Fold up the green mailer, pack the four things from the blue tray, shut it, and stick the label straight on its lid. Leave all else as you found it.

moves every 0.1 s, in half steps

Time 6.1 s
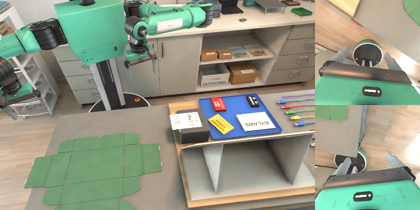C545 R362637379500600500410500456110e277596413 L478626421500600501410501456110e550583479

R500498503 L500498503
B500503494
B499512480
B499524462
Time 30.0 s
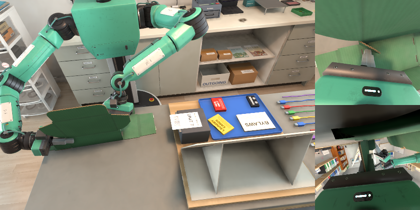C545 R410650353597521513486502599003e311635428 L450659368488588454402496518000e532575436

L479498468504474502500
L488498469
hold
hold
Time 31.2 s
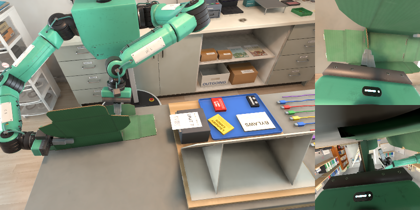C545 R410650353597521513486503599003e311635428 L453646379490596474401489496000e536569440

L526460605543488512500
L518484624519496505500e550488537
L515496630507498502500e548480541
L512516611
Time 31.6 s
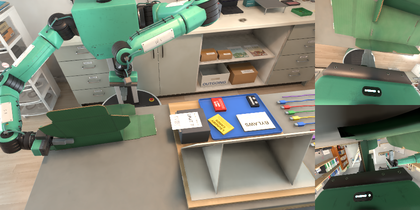C545 R410650353597521513486502599003e311635428 L457641402486599492402485487000e547566448

L509552572
L505578532
L504584502e495544481
L502568480e489534480
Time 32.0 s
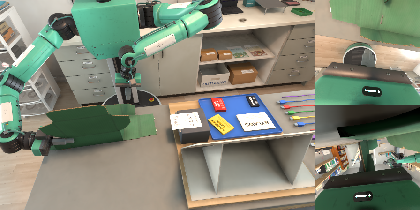C545 R410650353597521513486502599003e311635428 L459654411486599493402485487000e550572448

L505542462
L507518451
L508504447500500500500
L507498448
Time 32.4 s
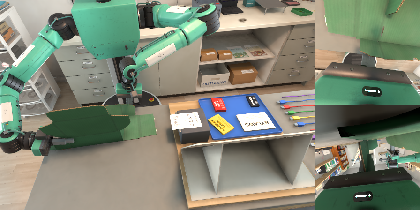C545 R410650353597521513487502599003e311635428 L460660402486599493402485487000e547576445

L504490448
L495482450
L481480454e464496478
L464482462
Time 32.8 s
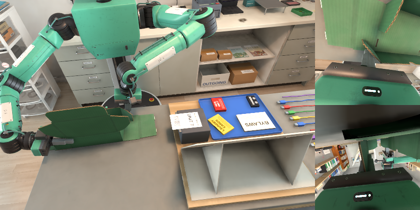C545 R409650353597520512487502599003e311636428 L459658391486599494402485487000e543577442

L453488474
L447494489
L444502504
L450508517
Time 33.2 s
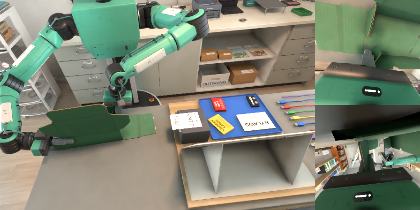C545 R409650353597521513486502599003e311635428 L448657388486599493402485487000e534577437

L460510527
L473510527e484498493
hold
L498500507
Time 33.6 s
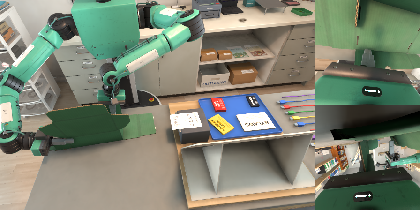C545 R409650353597521513486503599003e311635428 L442659392486599493402485487000e530576435

hold
hold
hold
L509498495
L521492481
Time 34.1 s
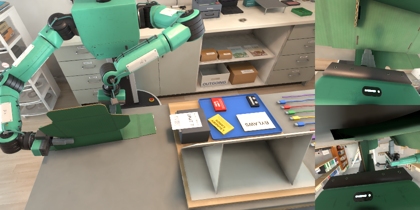C545 R409650353597521513486502599003e311635428 L443659392486599493402485487000e531576435

L536482471
L550470473
L563456485
L569442506e552474535
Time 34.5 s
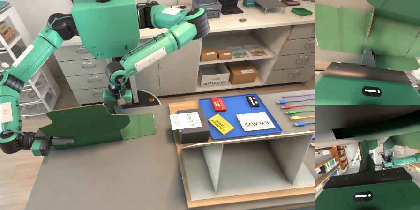C545 R409650353597521513486502599003e311635428 L452653387486599493402485487000e537575438

L573440526493498498500e563462549
L572452547477496498500e576460565
L569474563463494496500e580466574
L561496569452490495500
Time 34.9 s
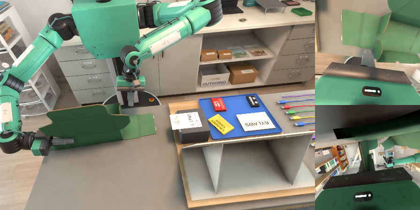C545 R409650353597521513486502599003e311635428 L466644395487597478402484487000e552567451

L550510565449490495500
L537514552456492497500
L525508534470496498500
L511502517486498499500
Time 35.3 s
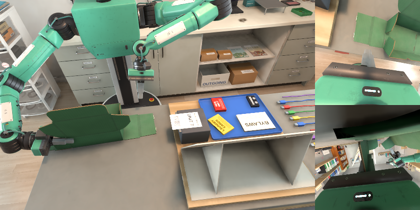C545 R410650353597521513486503599003e311635428 L474646405491587451403482486000e563568461

L504500505
hold
hold
hold
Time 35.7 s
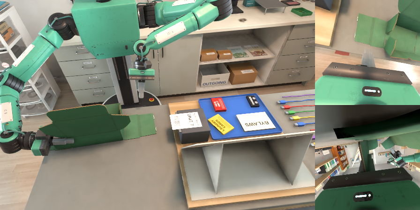C545 R410650353597521513486502599003e311635428 L475646406492585448402483487000e563568462

R500500503501500492500 L502518499493498501500
R496498501502500483500 L503540497486496501500
R493496501502500480500 L505554496481496502500e503550485
R493498501502500480500 L507552492481496502500e501552486
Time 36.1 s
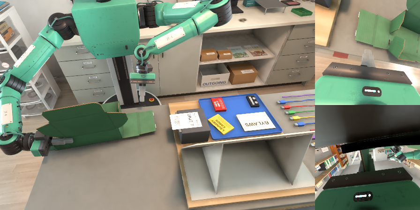C545 R409650353598515513486502599003e312637428 L475651405492582443403481486000e563574460

L506548488483496501500e501548486
L505538481487496500500
R498506501502500493500 L504522473492498499500
L503508469494500499500
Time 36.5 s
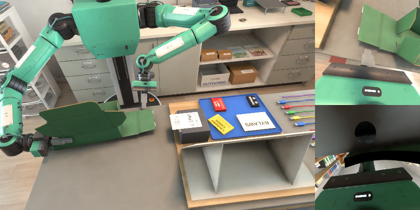C545 R409649353599509514486503599003e313639429 L477661401493575434403479486000e563582457

L504500466494500499500
L503496469494498502500
R496506501 L505486481494498518500e524510524
R497506503500500497500 L504472492493500539500e551522557
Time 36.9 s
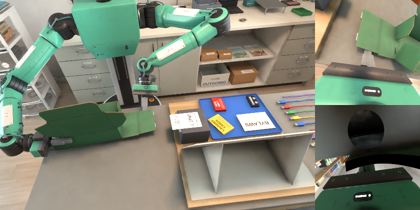C545 R408649353599508512488502599003e312639429 L477660395491572431405474486000e565584458

R499508506500498503500 L492452493492500550500e553524563
R502510506498498507500 L476438489492500553510
R502508506499496511500 L461436480493502539507
R505508506500496513500 L456442474495502522518
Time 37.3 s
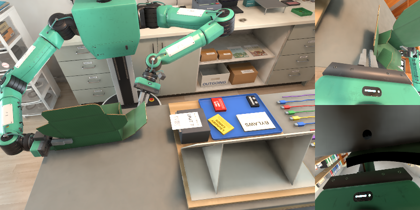C545 R409650353598513511488503599003e311638429 L473650393468561428418443488009e573589468

R504504505499496511500 L454452462498500504500e466468458
R507504505497498513500 L456462458501500489524
R504504505498498510500 L459470456502500480500
L464478462504500479500
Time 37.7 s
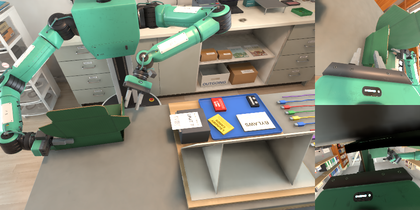C545 R410650353598518512487503599003e311637428 L464642384470563428416447488040e563580458

L481486477503500485500
hold
hold
hold
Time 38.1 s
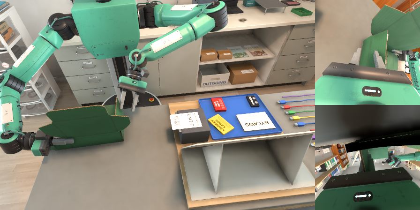C545 R410650353598518512487503599003e311637428 L462640381475566429412453488040e558576454

hold
hold
L502508509507486515518
L503516516518472532540
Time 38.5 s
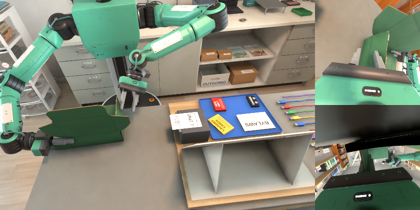C545 R410650353598518512487503599003e311637428 L462640382475566429415450484040e559577454

L502520524525462544540e514540504
L499518527526458548533e515544506
L492514532521458539500e506540498
L488510533520462528508e494526489
